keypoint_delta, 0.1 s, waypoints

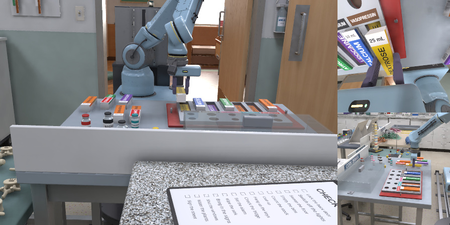R 33 257 1074, -1 100 0, -100 -1 -2, 29. Base. Camera 1189, 1 30 95, 100 -3 0

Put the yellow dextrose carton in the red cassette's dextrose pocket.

R515514496496500499505500500 B500500500
